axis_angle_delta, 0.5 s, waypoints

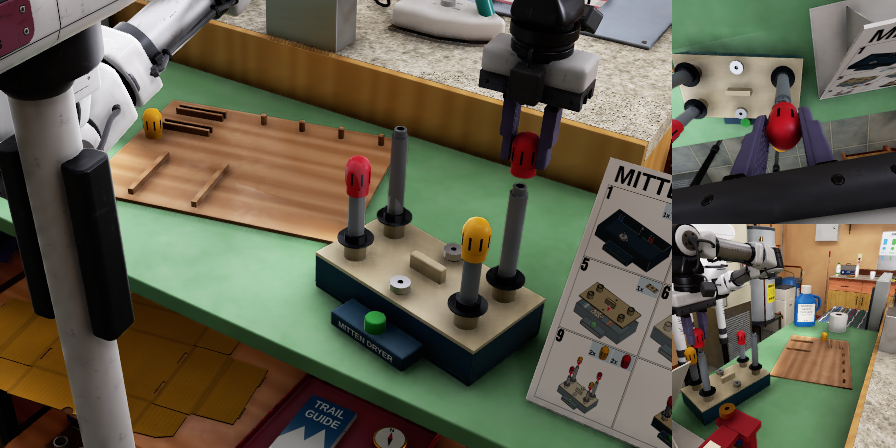R 535 -425 261, 0 0 -100, -7 -100 0, 30. Base. Camera -363 -627 768, 75 36 -56, 45 -90 2

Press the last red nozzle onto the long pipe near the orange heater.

position: 0.2 0.0 -2.3; gripper: 0.0
base: 0.0 0.0 0.0
